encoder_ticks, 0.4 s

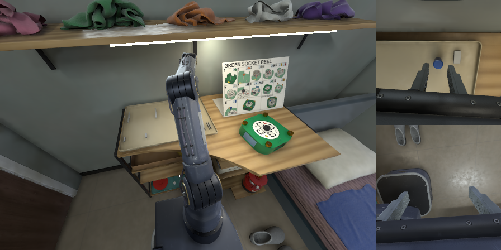R joints -12 -5 -24 109 -23 72 -5, 328 -348 842, 0 0 -100, 0 -100 0, 110. L joints 98 23 29 55 -18 79 13, 126 753 846, 1 10 -99, 100 -5 0, 33. Torso joints 295. Base. Head 78 47. Camera -13 79 1308, 14 67 -73, 98 -20 0
1906,1992,1775,3293,1790,2871,1991,110,3166,2306,2378,2675,1844,2951,2192,33,295,0,0,2048,2941,2583

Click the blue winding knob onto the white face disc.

1906,1993,1775,3293,1790,2870,1990,110,3188,2323,2407,2713,1823,2905,2206,33,295,0,0,2048,2940,2583
